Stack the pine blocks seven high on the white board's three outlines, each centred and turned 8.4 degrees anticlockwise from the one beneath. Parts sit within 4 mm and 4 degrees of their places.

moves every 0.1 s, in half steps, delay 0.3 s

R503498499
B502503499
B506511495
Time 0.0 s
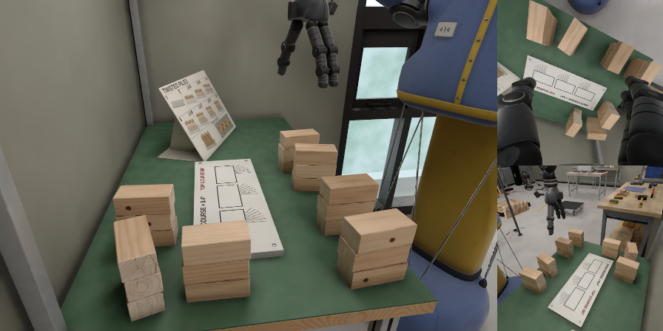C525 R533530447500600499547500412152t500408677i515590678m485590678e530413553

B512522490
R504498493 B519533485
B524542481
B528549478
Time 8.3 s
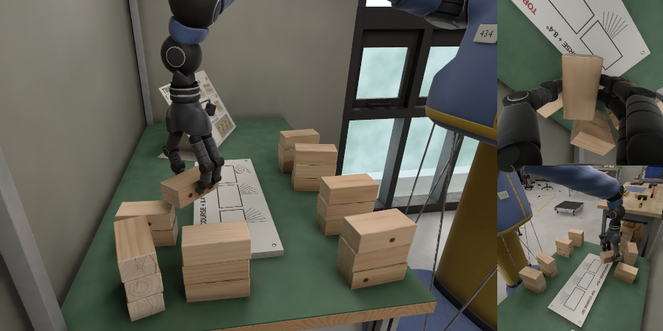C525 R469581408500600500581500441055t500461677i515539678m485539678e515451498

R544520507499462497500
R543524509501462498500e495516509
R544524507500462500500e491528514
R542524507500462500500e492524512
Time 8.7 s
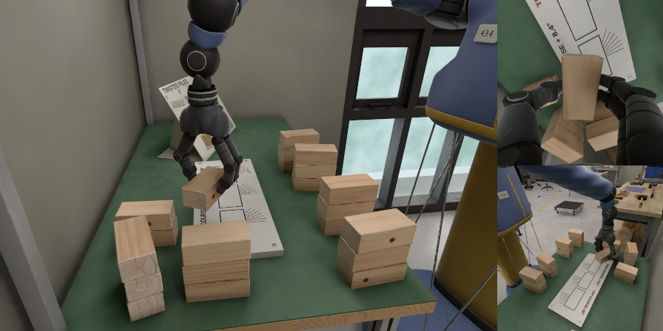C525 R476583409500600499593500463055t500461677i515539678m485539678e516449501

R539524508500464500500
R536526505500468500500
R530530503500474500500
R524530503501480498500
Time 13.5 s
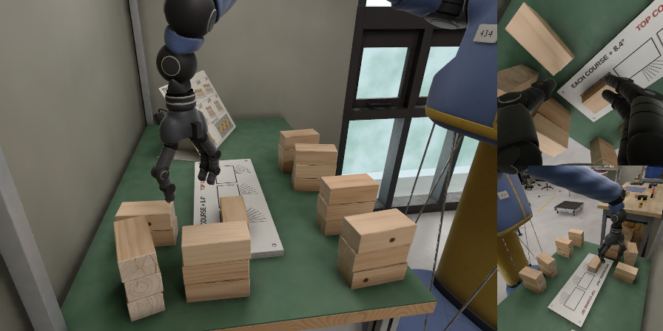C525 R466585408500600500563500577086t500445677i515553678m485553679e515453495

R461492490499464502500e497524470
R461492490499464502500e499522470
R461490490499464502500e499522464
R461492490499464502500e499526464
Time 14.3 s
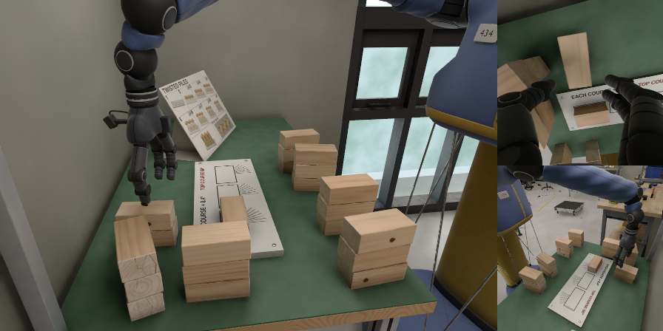C525 R447582404500600500510500599086t500445677i515553678m485553679e514459485

R489516495499488502500e496536484
R494512498e496532486
R500508500500498500500e498526487
hold
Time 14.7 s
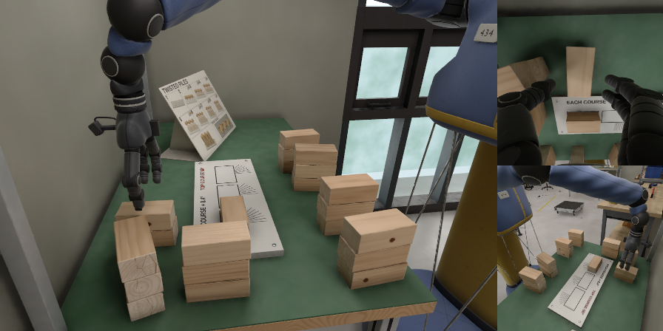C525 R441585403500600500494500600086t500445677i515553678m485553679e514462479

hold
hold
R501508498t500505500i500495500m500495500
R501522498
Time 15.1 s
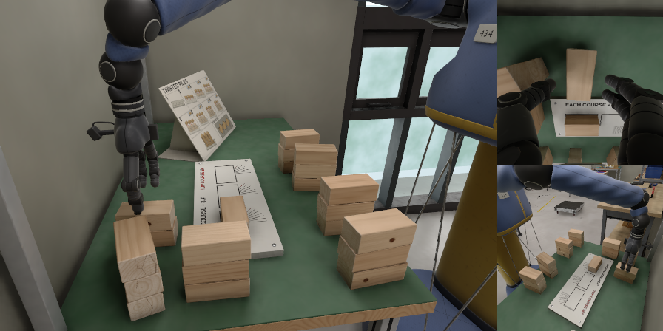C525 R441587403500600500492500600086t500445677i515553678m485553679e514466479

R501534496t500505500
R501538498t500505500i500495500m500495500
R503536499t500505500i500495500m500495500
R504528501t500505500i500495500m500495500
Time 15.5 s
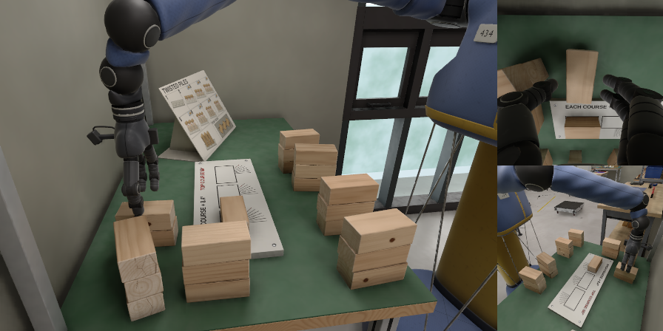C525 R440590403500600500492500600078t500449677i515549678m485549679e514467478

R504518501t500505500i500495500m500495500
R502512501t500505500i500495500m500495500
R503506499t500505500i500495500m500495500
R503502499t500505500i500494500m500494500
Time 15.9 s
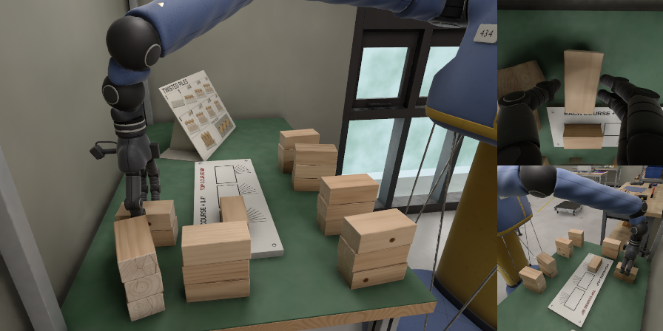C525 R440597403500600500492500600068t500454677i515545679m485545679e513472477

Rt500506500i500499500m500499500
R503498499t500503499i500497499m500497499
Rt500508498i500493498m500493498
Rt500513497i500488498m500488498
R504494501t500514497i500488498m500488498
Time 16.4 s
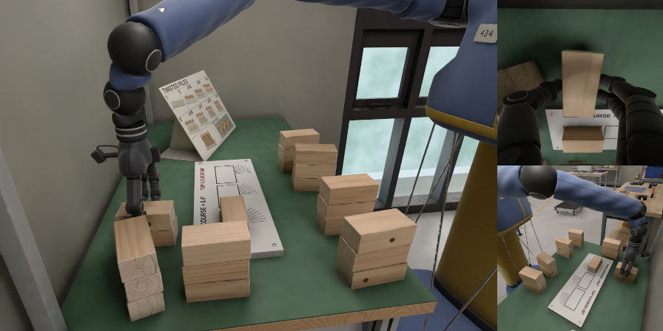C525 R440599403500600500492500600057t500461677i515540679m485540679e513474477

R506478502499502502500t500515497i500488498m500488498
R509462505499506502500
R519456514500516500500
R530462524501526498500
R537472535500534500500
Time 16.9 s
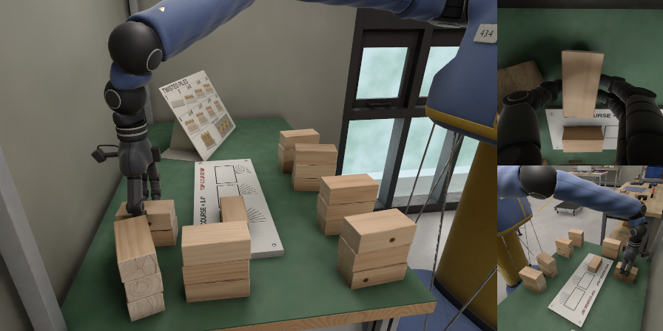C525 R440598403499600500493500600055t500461677i515538678m485538678e513473478

R541482538500538500500
R542490540501538498500
R545490537501538498500
R545490539501540498500
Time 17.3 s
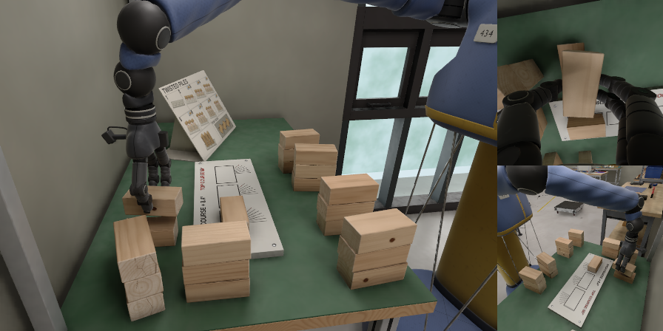C525 R445591408499600500510500600055t500461677i515538678m485538678e512468489

R543488538501540498500
R545488539501540498500
R543490538501538498500
R543492538501538498500e502504549
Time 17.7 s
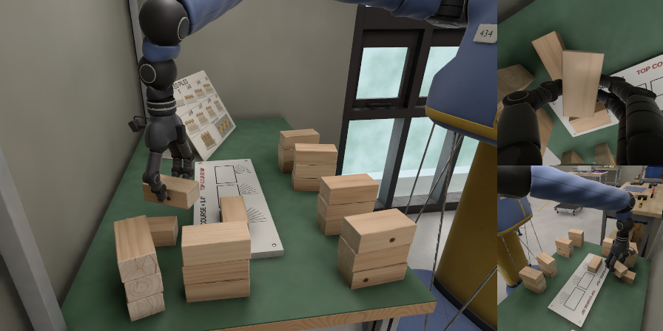C525 R454589416499600500538501593055t500461677i515538678m485538678e511467503

R543492538503540499500e503500543
R543492536502540501500e507484540
R543494538500538500500e508482542
R542492540501538498500e507496546
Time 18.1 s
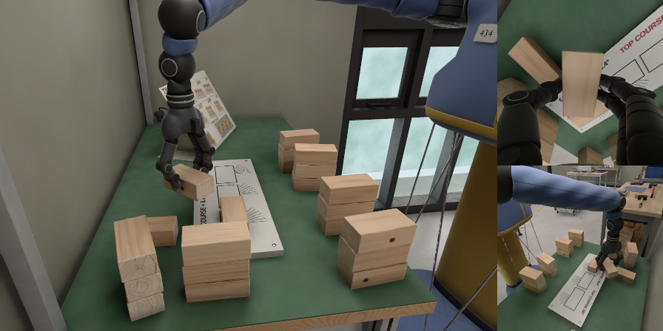C525 R463588425500600500563500578055t500461677i515538678m485538678e512468516

R543494538501538498500e506510548
R543496538501540498500e506514548
R543496538501538498500e507508544
R541498536501536498500
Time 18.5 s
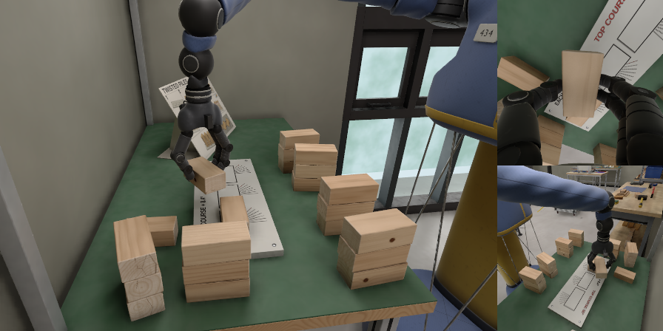C525 R472587433499600500583501556055t500461677i515538678m485538678e513465526

R537500530500532500500e508498534
R530508524500526500500e507488519
R523514520501520498500e504492508
R515516511501512498500e500510506
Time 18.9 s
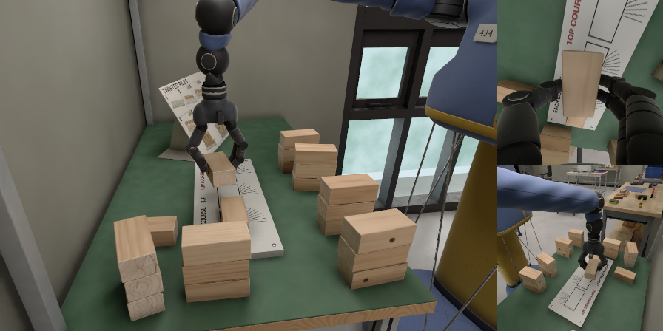C525 R480587441500600500595500531055t500461677i515538678m485538678e515466537

R510514507500508500500e499516504
R505506504
hold
hold
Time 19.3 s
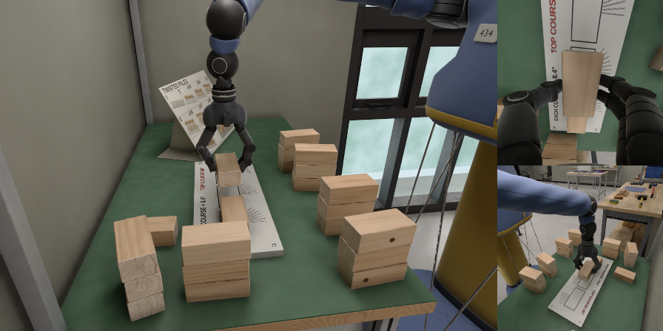C525 R485591446500600500599500516055t500461677i515538678m485538678e516464541

hold
R503512499
R503528499
R503542499
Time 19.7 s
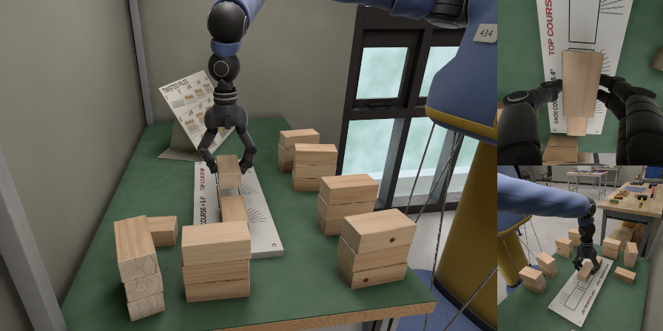C525 R485592446500600500599500514055t500461677i515538678m485538678e517465541

R503546499
R503542499
R504532499
R503520499
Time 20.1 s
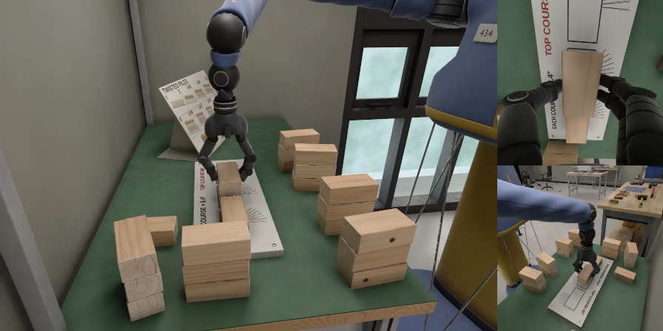C525 R485599446500600500599500514055t500461677i515538678m485538678e516469540

R503510499
R503502499
hold
hold
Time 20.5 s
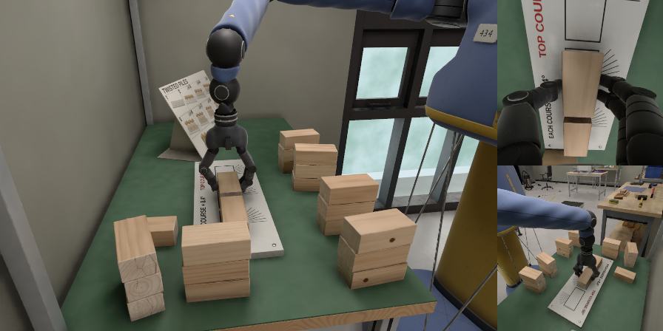C525 R485606446500600500599500514055t500461677i515538678m485538678e515474539

Rt500511498i500491499m500491499
R503496499t500504500i500497500m500497500
Rt500499500i500501500m500501500
Rt500498500i500502500m500502500
Rt500497500i500503500m500503500
Rt500496500i500504500m500504500
Rt500488500i500511500m500511500
Rt500488500i500511500m500512500
hold
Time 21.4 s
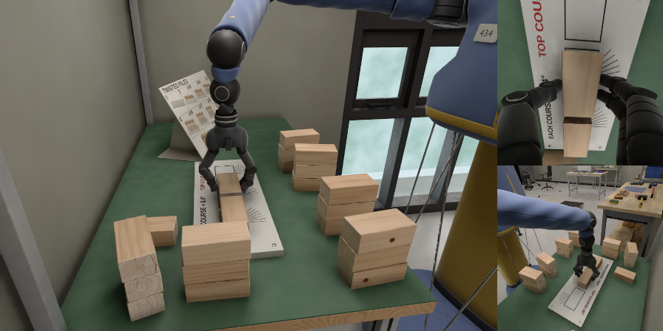C525 R485606446500600500599500514060t500458677i515541678m485541678e515474539

R503490499
R501474498
R497454495502496501500e503472499
R491440489502488501500e502464488
